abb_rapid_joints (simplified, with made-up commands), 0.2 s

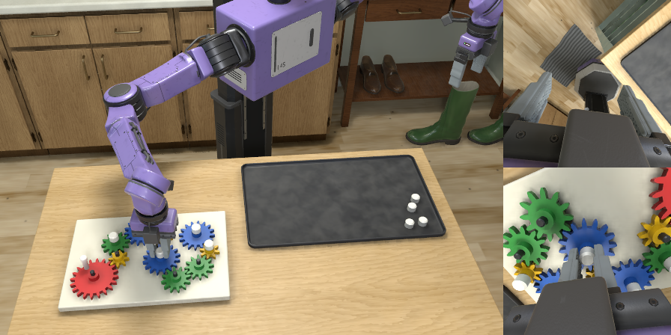R joints 131 100 56 81 -59 -117 66, 369 -665 931, 0 0 -100, -70 -71 0, 21. L joints 147 20 30 78 -2 -97 53, 556 211 1124, 0 0 -100, 0 -100 0, 94. Torso joints 728. Base. Camera 1094 -1007 1912, -55 48 -68, 66 75 -1
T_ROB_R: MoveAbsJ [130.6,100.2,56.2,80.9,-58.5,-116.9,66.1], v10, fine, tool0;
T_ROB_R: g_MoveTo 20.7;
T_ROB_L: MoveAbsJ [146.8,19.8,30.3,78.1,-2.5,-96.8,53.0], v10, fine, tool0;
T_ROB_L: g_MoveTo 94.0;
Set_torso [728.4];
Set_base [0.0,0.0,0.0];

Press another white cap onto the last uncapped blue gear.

T_ROB_R: MoveAbsJ [130.6,100.1,56.3,80.9,-58.4,-117.0,66.3], v10, fine, tool0;
T_ROB_R: g_MoveTo 0.0;
